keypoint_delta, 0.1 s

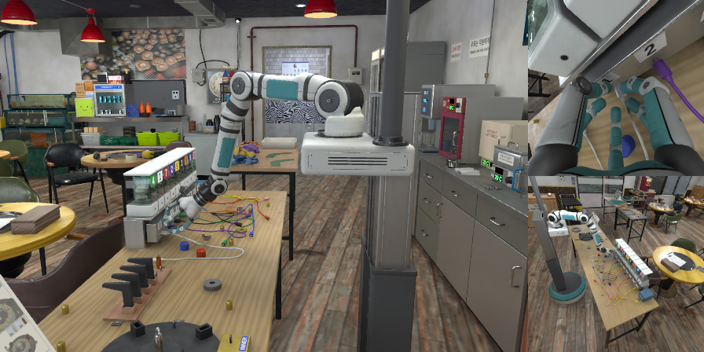R -375 521 1534, -76 64 -6, 64 76 -12, 33, tips 0 -24 147, 24 -8 147, 15 20 146, -15 20 146, -24 -7 147. Base. Camera 1418, 0 21 98, 100 1 0

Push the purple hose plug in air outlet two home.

R509482511501502507494496510t500500500i500500500m500500499r500500500l500500500 B500500500
